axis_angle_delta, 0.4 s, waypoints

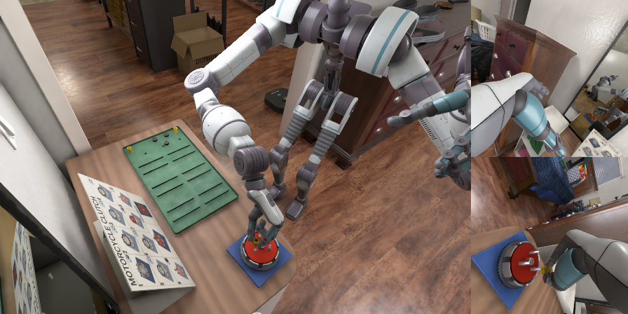R 782 203 124, 55 3 -83, -6 100 0, 2, tips 21 42 153, 24 75 155, 9 55 79. L 598 408 557, 67 -50 -54, -64 -76 -9, 119, tips 21 13 152, 30 -130 154, 6 -130 154. Base. Camera 1135 362 899, -54 -41 -73, -64 76 5

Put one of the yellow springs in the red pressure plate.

right position: 0.3 0.8 -0.7; rotation: 0.72 -0.69 -0.05 0.5; gripper: 0.0; thumb: 0.2 0.7 -0.2; index: 0.1 -0.8 -0.2; middle: 0.0 0.0 0.0
left position: 0.0 -0.1 0.1; rotation: -0.05 0.81 0.58 0.1
base: 0.0 0.0 0.0
